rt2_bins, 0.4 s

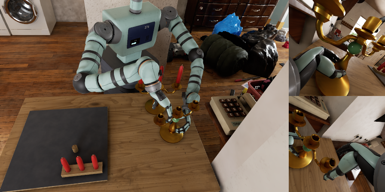R 566 -237 205, 3 -3 -100, 100 8 3, 73, tips 13 -5 104, 17 82 105, 3 80 105. L 585 -137 53, -14 -95 -26, -99 15 1, 31, tips 13 -15 105, 18 -58 105, 4 -60 105. Base. Camera 884 -623 790, -53 47 -71, 61 79 7

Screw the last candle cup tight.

0 129 127 115 133 133 128 105 128 133 128 128 124 128 128 125 128 128 128 128 128 128 128 204 128 128 128 128 128 128 128 128 128 128 128 128
